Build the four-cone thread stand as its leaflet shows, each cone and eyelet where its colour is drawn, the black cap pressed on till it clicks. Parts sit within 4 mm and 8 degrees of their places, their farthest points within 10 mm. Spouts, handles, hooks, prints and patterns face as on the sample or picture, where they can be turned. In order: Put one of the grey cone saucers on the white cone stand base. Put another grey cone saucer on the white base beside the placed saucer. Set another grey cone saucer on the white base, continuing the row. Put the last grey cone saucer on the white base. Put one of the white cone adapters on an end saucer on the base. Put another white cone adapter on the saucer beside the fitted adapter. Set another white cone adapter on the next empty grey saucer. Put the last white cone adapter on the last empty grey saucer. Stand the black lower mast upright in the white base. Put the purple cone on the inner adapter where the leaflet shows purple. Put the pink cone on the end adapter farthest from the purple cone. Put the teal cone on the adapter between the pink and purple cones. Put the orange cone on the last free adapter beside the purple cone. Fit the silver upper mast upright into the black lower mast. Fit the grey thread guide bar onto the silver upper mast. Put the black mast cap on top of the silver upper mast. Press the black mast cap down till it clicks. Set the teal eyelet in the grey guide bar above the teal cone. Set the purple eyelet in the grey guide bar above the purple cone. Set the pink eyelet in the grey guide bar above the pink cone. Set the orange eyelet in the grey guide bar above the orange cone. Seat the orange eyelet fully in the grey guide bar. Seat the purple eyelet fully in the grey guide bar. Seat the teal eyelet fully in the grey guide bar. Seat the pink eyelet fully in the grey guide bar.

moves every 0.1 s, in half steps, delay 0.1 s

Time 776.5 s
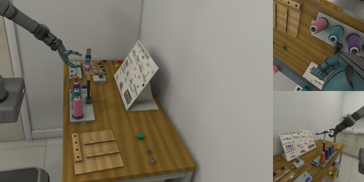C531 R441624521599500484500600500036t512515604i518564605m504564605e356554478

R540502503t501511498i500494499m500497499
R542502502t500501500i500500501m500499500
R535502501t501508499i500495500m500496500
R523500501t500496501i500501501m500500501
Rt500496501
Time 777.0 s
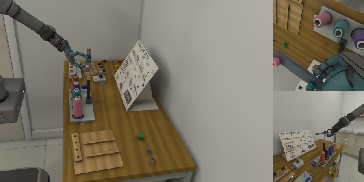C531 R448624521599500484500600500026t513522604i518560605m504560605e354555488

Rt499494501
Rt500501501i500497500m500497500
Rt500504500i500497500m500498500
Rt501512498i500493499m500496499
Rt500503500i500499500m500499500
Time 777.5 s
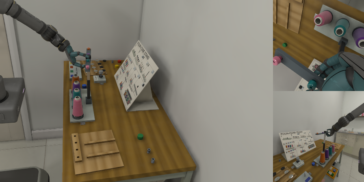C531 R449624521599500484500600500026t513521605i518558605m504559605e354555489

Rt500509498i500494499m500496499
Rt499497500i500500501m500499500
Rm500498500
R502502499t500502500i500498500
Rt501510498i499493498m500497499
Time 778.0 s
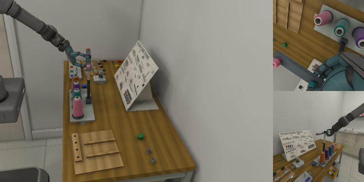C531 R449624522599500484500600500021t513523604i518556606m504556605e354555489

Rt502517495i499489496m500495498
Rt500499500i500500499m500499500
Rt500499500i500499499
Rt500506499i500494499m500498500
Rt501516495i500488497m500495498
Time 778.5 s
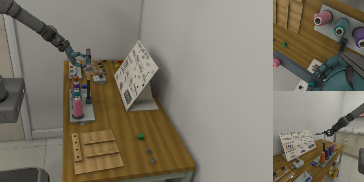C531 R449625522599500484500600500018t513525604i517555605m504555605e354555490

Rt502522491i500485495m500493497
Rt502520492
Rt501512496i499490497m500496499
R501500497
Rt502518493i499486495m500494498
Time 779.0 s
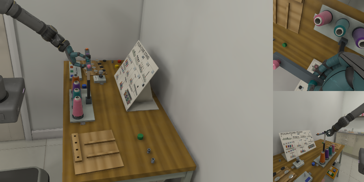C531 R449625522599500484500600500012t513529603i518552605m504553604e354555490

Rt502519493i499486495
R502502499i499485495m500493498
Rt502520493
hold
Rt502521491
hold
Rt502520492i499487495m500495498
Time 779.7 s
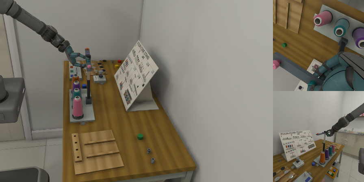C531 R449625521599500484500600500011t513528604i517552605m503552605e354555490

hold
Rt502518493
hold
Rt502517493i501488495
Rt501509497i500494498m500498499
Rt500501500i499500500m500499500
Rt500499500i499501500m500501500
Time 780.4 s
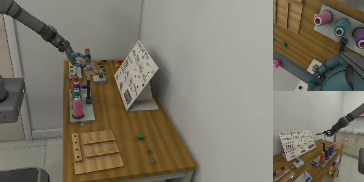C531 R449625521599500484500600500012t513528604i517552605m503553605e354555490

Rt500499500i500502500m500502500
Rt500499500i500502500m500503500
Rt500498500i500503500m500503500
Rt500493500i500505500m500505500
Rt500494500i501504500m500503500
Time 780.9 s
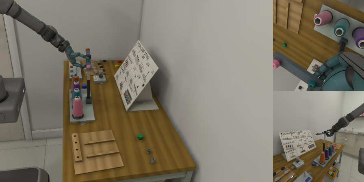C531 R449625521599500484500600500018t512525604i516555605m503556605e354555490

hold
hold
R495500498
R485500497
R470498496t500495500i500505500m501505500
R454498496
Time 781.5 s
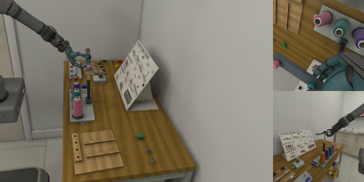C531 R448625521599500484500600500026t512520604i517559605m503558605e354555489

R454494496500502500500
R466486496500506500500m500502500
R487478489500514500500
R503474476501522502500
R514476456500530500500
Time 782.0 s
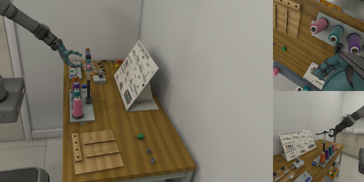C531 R440623521598500482500600500036t512515604i517564605m504564605e356554479

R521484436500538500500
R524496427500540500500
R524510432500540500500
R518518451500532500500
R513522470500524500500e485506568
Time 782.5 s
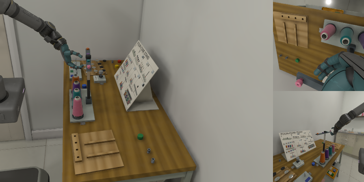C531 R443621508591500458500600500036t512515604i517564605m504564605e355554483

R506518485500514500500e486506553
R503510494
hold
hold
hold
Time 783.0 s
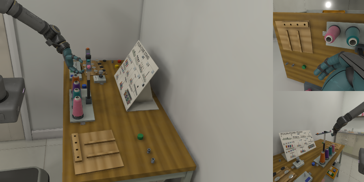C531 R445624504585500448500600500036t512515604i517564605m504564605e353555493

R511500499
R521502497t501502500i500497500m500497500
R534502495t501506500i500496500m500498500
R541502496t500502500i500498500
R538502495t500507499i500496499m500498499
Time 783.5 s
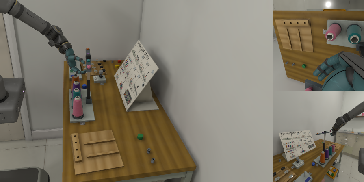C531 R448624504585500448500600500031t513518604i517561605m504562605e353556496

R534502495t500499500i500501500m500499500
R521502497i500501500
hold
hold
Rt500502500i500498500m500498500
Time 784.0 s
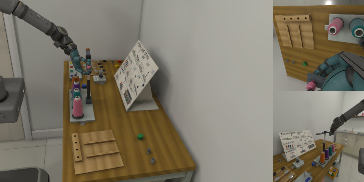C531 R453625503585500448500600500030t513518604i517561605m504561605e354558502

Rt500502500i500499500m500499500
Rt501510498i500494499m500497499
Rt500503500i500497500m500497500
Rt500507498i500495499m500497499
Rt501513496i500491498m500495499
Rt502521493i500487496m500494498
Rm500494498
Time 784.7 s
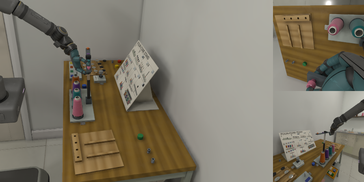C531 R453625503585500448500600500020t513524603i517556605m504557604e354558502

Ri500489497m500492498
Rt500491502i500504501m500501501
Rt500495502i500503501
Rt501504500i499498500m500499500
Rt501514496i499492497m500496498
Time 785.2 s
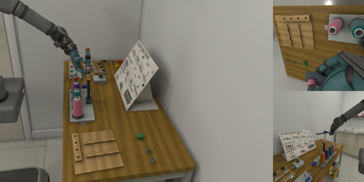C531 R453625503585500448500600500018t513525604i518555605m504556605e354558502

Rt500498500i500500501m500499500
Rt500500501i501500500
Rt501508498i500496499m500497499
Rt502518494i500489496m500494498
Rt502520492i499488496m500493497
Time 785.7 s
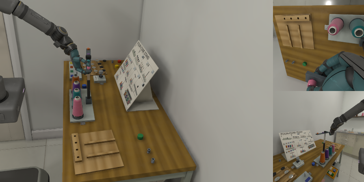C531 R453625503585500448500600500015t513527604i518554605m504556605e354558502

R502502499t501516494i499490497m500494498
Rt501514495i499491497
Rt502516494i500490496m500494498
Rt503520492i500487496m500493498
hold
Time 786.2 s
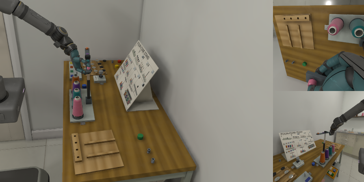C531 R453625503585500448500600500012t512529604i517552604m503555605e354558503

R501500497t503521491m500493497
Ri499487495
hold
hold
R502502499
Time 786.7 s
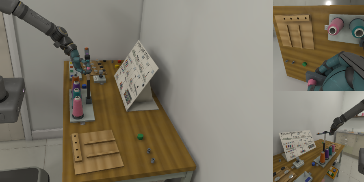C531 R453625503585500448500600500012t512529604i517552605m503554604e354558502

hold
hold
hold
hold
hold
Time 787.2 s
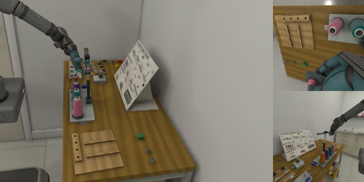C531 R453625503585500448500600500012t512529604i517552605m503554604e354558503

Rt502516494i500490497m501495499
Rt501506498i500497499m500498499
Rt500499500i500501500m500501500
Rt500499500i500501500
Rt500499500i500502500m500502500
Rt500498500i500502500m500503500
Rt500493500i500506500m500506500
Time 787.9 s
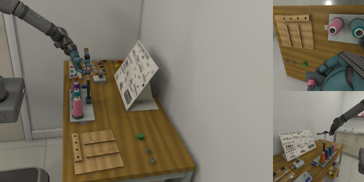C531 R453625503585500448500600500016t512526604i518554605m503556605e354558503

Rt500492500i500507500
Ri500505500m500503500
hold
hold
hold
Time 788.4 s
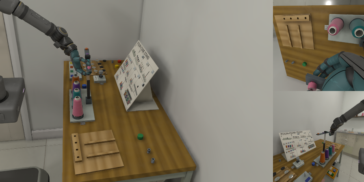C531 R453625503585500448500600500030t512519604i518560605m503561605e354558503

Rm500500501
hold
hold
hold
hold
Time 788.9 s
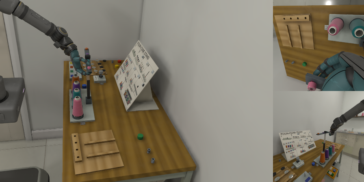C531 R453625503585500448500600500030t512518604i518560605m503561606e354558503

hold
hold
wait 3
R499498498
R498496497t501502501i500498501m500497500
Rt501504501i500496501m500494500
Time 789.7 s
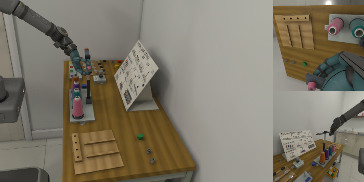C531 R453625503585500448500600500030t512518604i518560605m503561606e354558503

Ri500496500
Rt500505500i500494500m500495500
Rt500505499i500495499m500498499
Rt501515495i500489497m501495498
Rt500503499i500497499m500498499
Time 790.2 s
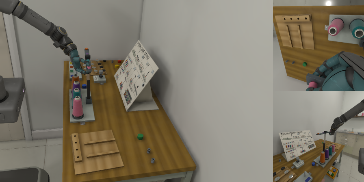C531 R453625503585500448500600500018t513524605i518554605m503554605e354558502

Rt501511497i500492498m500495499
Rt501517495i499488496m500493498
Rt502526489i499483493m501491496
hold
Rt501521492i500486495m500492497
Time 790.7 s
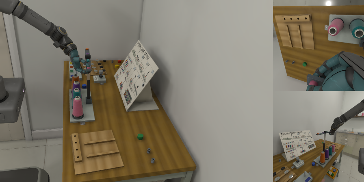C531 R453625503585500448500600500011t514528604i517551605m504552604e354558502

Rt499514495i500490497m500495498
Rt499512496i500491498m500495499
Rt499514495i499490497
Rt500519492i499487494m500493497
Rt500520492i499486494
Rt500522491i500485494m500491496
Rm501492497
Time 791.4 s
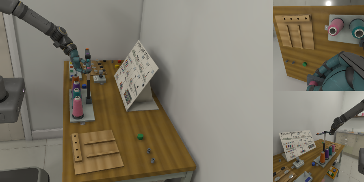C531 R453625503585500448500600500011t514527604i517551605m503551605e354558502

hold
hold
Rt501524490i499485494m500491496
Rt501527488i499483493m500490496
Rt502530486i499481491m500489495
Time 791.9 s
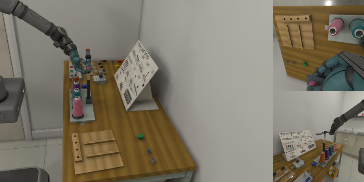C531 R453625503585500448500600500011t514527604i518550605m504551605e354558502

R503502498t502531485i498480491
R503502498500498500500
R506502499500496500500t501524489i501484493m501491496
R506502499500494500500t500523490i498485494
R509502500500492500500t501526488i497484493
